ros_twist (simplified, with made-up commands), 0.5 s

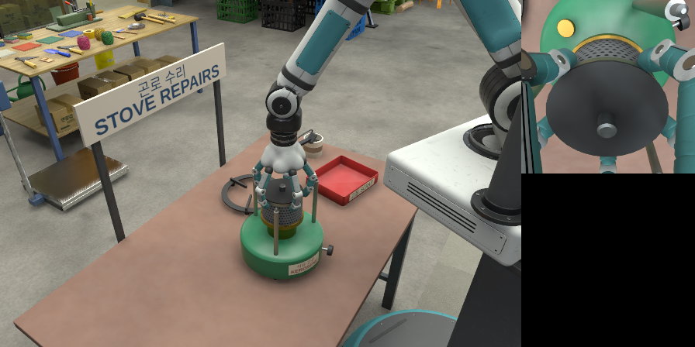R 366 321 851, 0 0 -100, -73 68 0, 94, tips 0 -55 146, 51 -18 147, 32 44 146, -32 45 146, -53 -17 146. Base. Camera -316 791 1476, 71 -42 -56, -52 -85 -2

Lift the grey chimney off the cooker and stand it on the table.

twist: {linear: {x: -0.010, y: 0.008, z: 0.148}, angular: {x: 0.00, y: 0.00, z: -0.04}}
gripper: {position: 0.079}
thumb: {thumb_x: 0.000, thumb_y: 0.000, thumb_z: 0.000}
index: {index_x: 0.000, index_y: 0.000, index_z: 0.000}
middle: {middle_x: 0.000, middle_y: 0.000, middle_z: 0.000}
ring: {ring_x: 0.000, ring_y: 0.000, ring_z: 0.000}
little: {little_x: 0.000, little_y: 0.000, little_z: 0.000}
cmd_vel: {linear: {x: 0.000, y: 0.000}, angular: {z: 0.000}}
